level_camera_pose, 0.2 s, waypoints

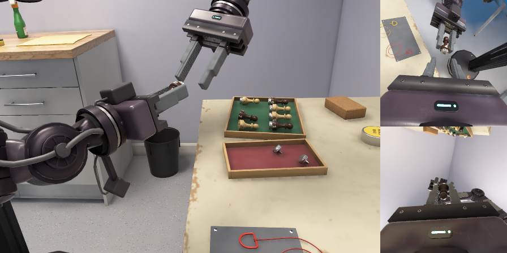R -36 158 462, 64 -6 76, -74 23 64, 26. L -2 146 505, -49 69 -54, -81 -14 56, 38. Camera 350, -2 43 90, 100 5 0
R491540365564494576426523564026 L499537376451569446419486556038

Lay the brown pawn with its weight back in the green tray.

R491539365565493576433541562000 L499536376457577452418490557038
